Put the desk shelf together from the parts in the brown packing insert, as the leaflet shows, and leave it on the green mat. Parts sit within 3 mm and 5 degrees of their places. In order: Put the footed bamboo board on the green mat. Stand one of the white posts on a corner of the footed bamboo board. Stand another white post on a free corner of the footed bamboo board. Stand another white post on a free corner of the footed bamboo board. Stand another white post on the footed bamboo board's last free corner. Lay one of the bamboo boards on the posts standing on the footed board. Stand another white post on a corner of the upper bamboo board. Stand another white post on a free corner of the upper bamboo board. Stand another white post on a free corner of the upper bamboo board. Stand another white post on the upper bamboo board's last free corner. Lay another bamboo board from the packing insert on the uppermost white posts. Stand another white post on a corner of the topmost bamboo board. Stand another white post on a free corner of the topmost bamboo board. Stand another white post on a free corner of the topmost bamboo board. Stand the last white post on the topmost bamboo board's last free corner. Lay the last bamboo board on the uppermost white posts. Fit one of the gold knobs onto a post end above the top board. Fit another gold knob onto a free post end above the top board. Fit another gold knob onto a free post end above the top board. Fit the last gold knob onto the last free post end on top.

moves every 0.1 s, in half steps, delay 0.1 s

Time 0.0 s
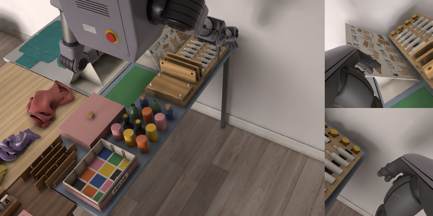C548 R549797604500600500554500584096t515488623i526605624m505606625r484606622l460602603e526699518 L436776613500600500446500416096t515512623i526395624m505394625r484394622l460398603e389723520

hold
Rt500499500i500502499
Rt500492497i501510495m500506497r500503499l500501500
Rt500483491i502519489m500514492r499510495l499506496
Rt500479487i503524483m500522485r498519488l497514490
Rt500483487i502519485m500520484r498518486l495520482
Ri501510488r498516486
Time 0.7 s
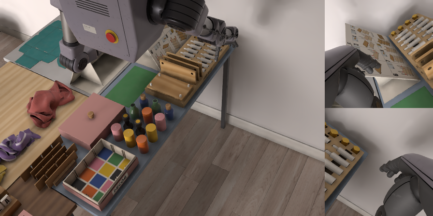C548 R549797604500600500554500584096t515472615i528622616m505620617r483617616l459607600e526699518 L436776613500600500446500416096t515512623i526395624m505394625r484394622l460398603e389723520

Rm500506494
Rr499505495l499504495
Rt500501500i500500501m500499500r500499500l500502498
R509504495501502499500t500504503i500496504m500495504r501495505l501495505 L499492496
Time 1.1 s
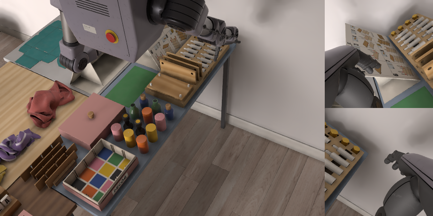C548 R549797604500600500554500584096t515463607i529632605m505633605r481632603l456621586e526699518 L436776613500600500446500416096t515512623i526395624m505394625r484394622l460398603e389723520

R523508487503504497500t500507506i499492507m500492507r501492508 L496480487500502503500
R542518472506506492500t500508508i499490508m500490509r501490509 L494462476498506504500
R557530455510508488500t500503504i499494505m500490509r501494504l501497503 L490442466498508504500
R553538439516506485500t500502503i499495504m500495504r501494504l501497503 L487432460500508506500
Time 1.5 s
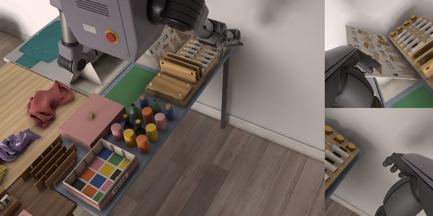C548 R554799601503600502556496583096t515470613i528624612m505625612r482624610l457617591e527701515 L436772610498600500445499417096t515512623i526395624m505394625r484394622l460398603e387722518

R535538429520502481500t500503502i500499501m500500499l501497503 L489434459498508507500
R519536421522500477500t500511505i500495503m500498500 L487436460497508506500
R506526410526496475500t500499499i500498502m500498502 L487436463497508506500
R496516391528492477500t500503501i500497501m500499500 L488436461497508506500
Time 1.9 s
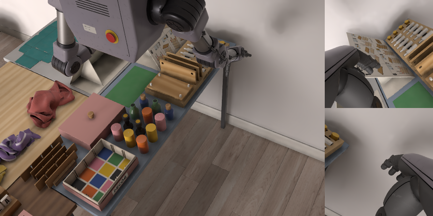C548 R562807588515598513557480580096t515474617i528620615m505621616r483619614l458614594e523714498 L433759603495600500440497420096t515512623i526395624m505394625r484394622l460398603e382720513

R490506402520492484500t500515505i500491503m500496501 L491454470498506504500
R492498436513494490500t500498498i500500501m500500501 L495478486
R495492463509494495500t500501501i500499501m500499501 L499490499
R497496465504494496500t500490496i500504498m500502500 L500494497
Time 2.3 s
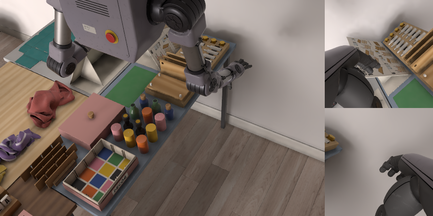C548 R561809568528591532548458577096t515485621i527614618m505617618r483618614l458613595e513723475 L430747596491600499437494423096t515512623i526395624m505394625r484394622l460398603e379719511

R497498462504494496500i500502499m500501500 L499492496499502501500
R495498463507496496500e471506467 L499492496
R493494449507492496500e468506451 L499494499
R491484418507486496500e483500412 L499498499
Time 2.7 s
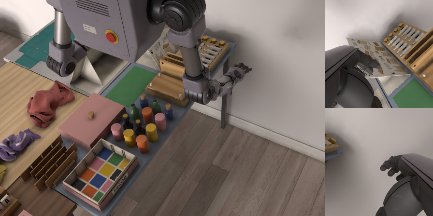C548 R560808560529588537543454578096t515475617i527618617m505619618r483618614l458613595e510724467 L430745595491600499436493423096t515512623i526395624m505394625r484394622l460398603e379719512

R493482399506484497500e499492394
R494482423503486497500e493492419
R494482450501488499500e485492446
R494484453500490500500
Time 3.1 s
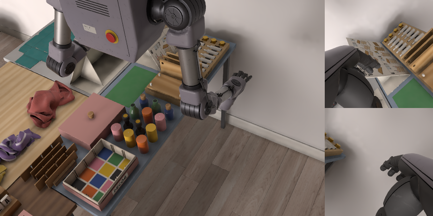C548 R558805543527586543533450580096t515475617i527618617m505619618r483618614l458613595e507723448 L430745594491600498436493423096t515512623i526395624m505394625r484394622l460398603e379719511

R496486449499490501500
R495480436496486501500
R490468413493480504500
R488460394487476507500
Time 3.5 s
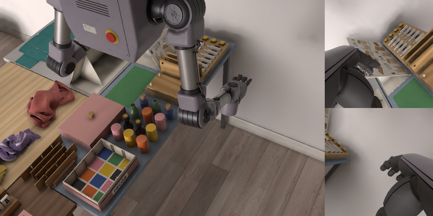C548 R557801531522587544526451583096t515475617i527618617m505619618r483618614l458613595e505720436 L430745595491600499436493423096t515512623i526395624m505394625r484394622l460398603e379719512

R488456394483476505500
R485454396479476506500
R485452396474476508500
R483450398470478506500
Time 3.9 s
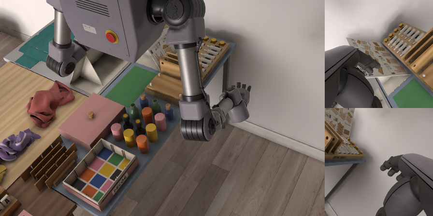C548 R553793511512592538513461591096t515475617i527618617m505619618r483618614l458613595e508709414 L430745595491600498436493423096t515512623i526395624m505394625r484394622l460398603e379719512

R482448399467478506500
R482454410466480505500
R484458422470484503500
R486468442476488503500
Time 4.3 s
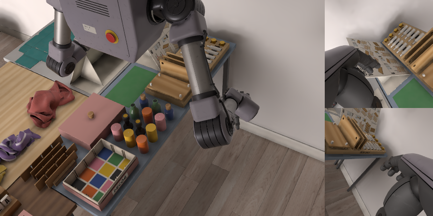C548 R549782488503599517499483599096t515475617i527618617m505619618r483618614l458613595e518691396 L430745594491600498436493423096t515512623i526395624m505394625r484394622l460398603e379719512

R491480464483492502500
R495490483490496501500
R497498491497498500500
hold
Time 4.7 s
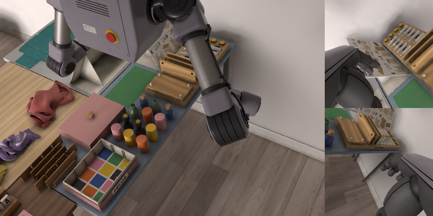C548 R546776476500600500490500600096t515475617i527618617m505619618r483618614l458613595e526680391 L430745595491600499436493423096t515512623i526395624m505394625r484394622l460398603e379719512

R500500500
hold
B500500501
B499498504
B499497509
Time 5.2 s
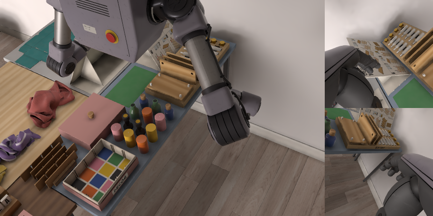C548 R546776475500600500490500599096t515475617i527618617m505619618r483618614l458613595e526680391 L430745595491600499436493423096t515512623i526395624m505394625r484394622l460398603e379719511

B498495514
B497493519
B497491523
B497490527
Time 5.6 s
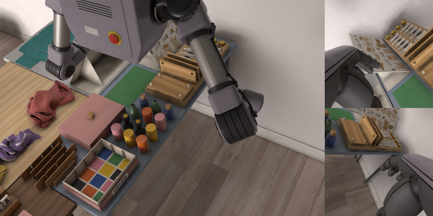C548 R548776478500600500485500599096t515475617i527618617m505619618r483618614l458613595e531680392 L426745591491600498440493420096t515512623i526395624m505394625r484394622l460398603e379719507

B496489531
B495487536
B495486540
B494484543
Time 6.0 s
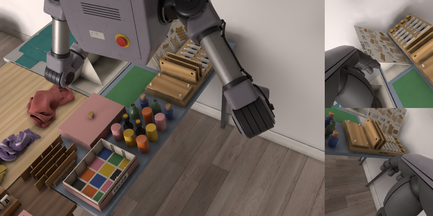C548 R551776483500600500475500597096t515475617i527618617m505619618r483618614l458613595e543680396 L419745584491600497448493415096t515512623i526395624m505394625r484394622l460398603e380719496

B494482548
B494481551
B493480555
B493479558
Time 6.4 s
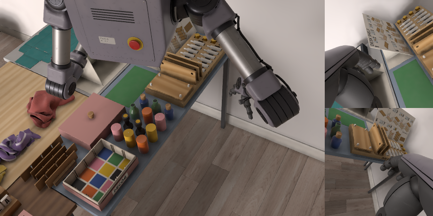C548 R556776493500600500461500592096t515475617i527618617m505619618r483618614l458613595e559680405 L410745572492600496462493408096t515512623i526395624m505394625r484394622l460398603e384719480

B492477563
B492477564
B492476567
B492475569
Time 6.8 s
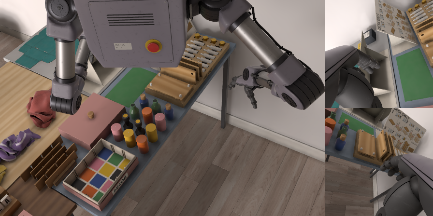C548 R559776505500600500444500583096t515475617i527618617m505619618r483618614l458613595e579680419 L401745555493600494480493402096t515512623i526395624m505394625r484394622l460398603e393719460

B491473573
B491471577
B491471579
B491471579
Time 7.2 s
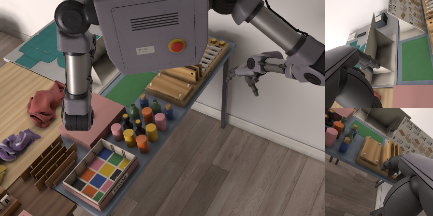C548 R560776520500600500427500568096t515475617i527618617m505619618r483618614l458613595e598680440 L394745533494600493503493400096t515512623i526395624m505394625r484394622l460398603e408719439

B491471580
B490469583
B490469582
B490469583
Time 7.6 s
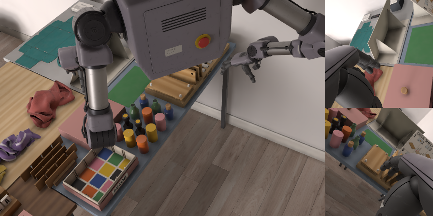C548 R557776536500600500412500548096t515475617i527618617m505619618r483618614l458613595e614680468 L393745508496600492527493404096t515512623i526395624m505394625r484394622l460398603e430719420

B491468587
B491468587
B490468588
B490469586
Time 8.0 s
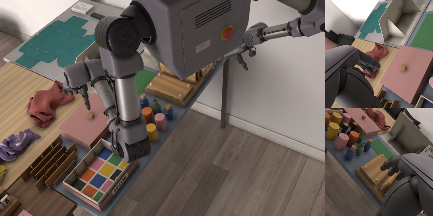C548 R550776552500600500403500523096t515475617i527618617m505619618r483618614l458613595e622680501 L399745482498600491551493414096t515512623i526395624m505394625r484394622l460398603e457719407

B490468586
B490468586
B490469585
B491469584
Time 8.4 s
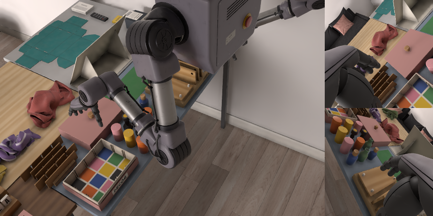C548 R538776565500600500400500497096t515475617i527618617m505619618r483618614l458613595e622680535 L411745458501600491572493431096t515512623i526395624m505394625r484394622l460398603e487719401

B491470581
B491470581
B490471579
B490471579
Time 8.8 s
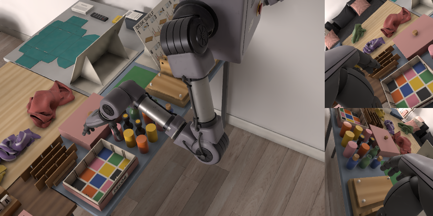C548 R525776575500600500404500472096t515475617i527618617m505619618r483618614l458613595e613680567 L428745440503600491587493451096t515512623i526395624m505394625r484394622l460398603e516719403

B491473575
B492473574
B492474571
B492475567
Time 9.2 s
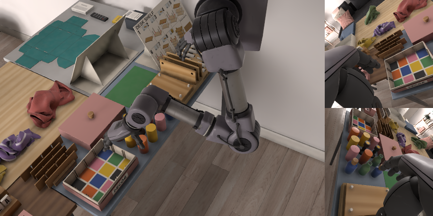C548 R510776580500600500413500451096t515475617i527618617m505619618r483618614l458613595e598680593 L448745427505600492596493472096t515512623i526395624m505394625r484394622l460398603e542719411

B492476564
B492477561
B493479559
B493480557
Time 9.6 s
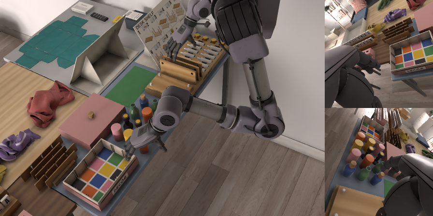C548 R498776583500600500424500435096t515475617i527618617m505619618r483618614l458613595e581680613 L466745420506600493599493491096t515512623i526395624m505394625r484394622l460398603e562719423

B493481552
B494482548
B495484544
B495485541
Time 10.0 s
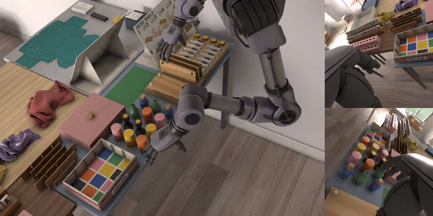C548 R487776583500600500435500424096t515475617i527618617m505619618r483618614l458613595e564680625 L482745417507600494600493507096t515512623i526395624m505394625r484394622l460398603e576719435

B495487537
B496489531
B496490527
B497491523
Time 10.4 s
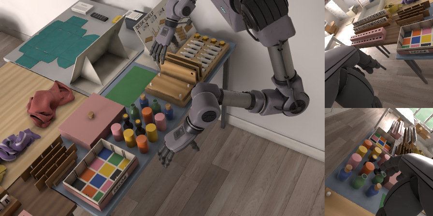C548 R480776581500600500444500417096t515475617i527618617m505619618r483618614l458613595e551680633 L492745416508600495598493518096t515512623i526395624m505394625r484394622l460398603e584719445

B497493519
B498495515
B499497510
B499498505
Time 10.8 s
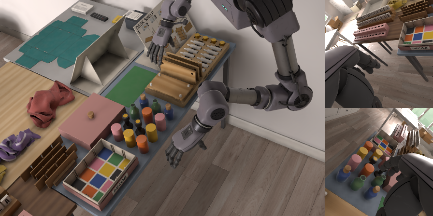C548 R477776580500600500448500414096t515475617i527618617m505619618r483618614l458613595e544680636 L498745416508600496597493523096t515512623i526395624m505394625r484394622l460398603e589719451

hold
hold
hold
hold
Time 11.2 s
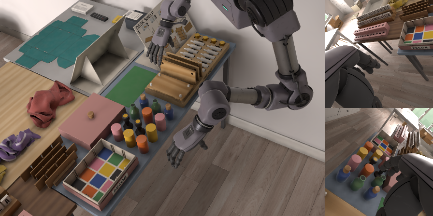C548 R476776580500600500449500414096t515475617i527618617m505619618r483618614l458613595e543680637 L498745416508600496597493524096t515512623i526395624m505394625r484394622l460398603e589719452

hold
R500504500 L500504500
R500516500e500516500 L500516500e500516500
R500532500e499532501 L500532500e500534500
R500544500e501544499 L500544500e500542500
